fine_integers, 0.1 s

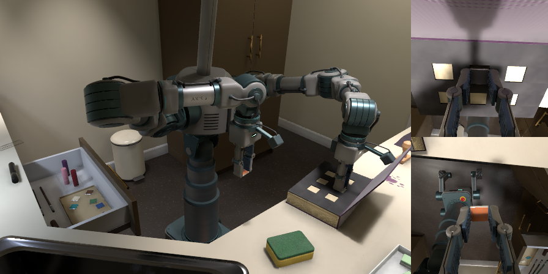R 383 -204 289, -1 0 -100, 0 -100 0, 25. L 566 20 224, 0 0 -100, 2 -100 0, 25. Base. Camera 812 -763 743, -64 62 -46, 70 72 0
38266,-20420,28938,-31391,-41,200,2481,56597,1988,22377,31408,248,-68,2482,0,0,0

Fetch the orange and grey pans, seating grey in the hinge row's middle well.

38279,-20421,28984,-31397,-42,187,1535,56633,1978,21882,31401,246,68,1548,3,13,1
